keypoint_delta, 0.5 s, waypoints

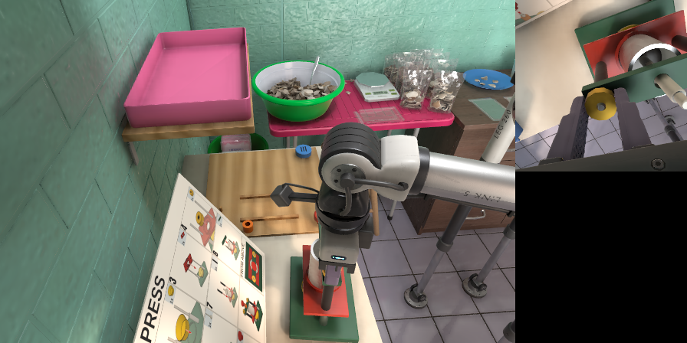R 95 477 311, 0 100 0, 19 0 98, 27. Base. Camera 678, -3 65 76, 100 5 0

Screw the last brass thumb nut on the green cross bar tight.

R500500499469500538531500466 B500500500
